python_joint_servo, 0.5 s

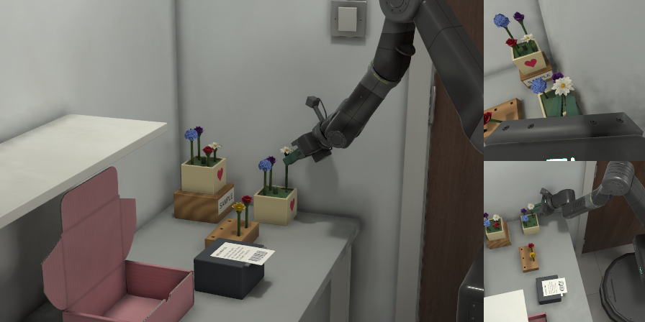R joints 24 53 89 -29 -16 22, 685 -308 154, 76 -19 -62, -25 -97 0, 5. Torso joints 452. Camera -75 1463 757, 43 -85 -30, -89 -45 -1
arm.servo_j([0.419, 0.932, 1.551, -0.512, -0.275, 0.390])
arm.gripper.move(0.005)
torso.move(0.452)

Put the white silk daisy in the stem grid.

arm.servo_j([0.415, 0.952, 1.544, -0.480, -0.285, 0.360])
arm.gripper.move(0.000)
